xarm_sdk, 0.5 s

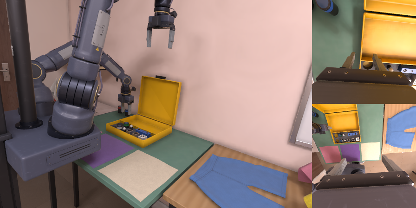R 434 -250 537, 0 0 -100, 0 -100 0, 110. L 581 96 96, 7 0 -100, 0 -100 0, 54. Base. Camera -272 -771 502, 78 57 -27, 60 -79 8
right.set_servo_cartesian([434.3, -250.3, 537.2, -179.9, 0.1, 0.0])
right.set_gripper_position(850)
left.set_servo_cartesian([581.1, 95.6, 95.6, 180.0, -3.9, 0.0])
left.set_gripper_position(417)
base.move(0.0, 0.0, 0.0)

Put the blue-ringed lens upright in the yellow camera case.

right.set_servo_cartesian([434.2, -250.2, 537.2, -179.9, 0.1, 0.0])
left.set_servo_cartesian([652.9, 172.7, 94.9, 180.3, -8.7, 0.0])
base.move(0.1, 0.0, 0.0)
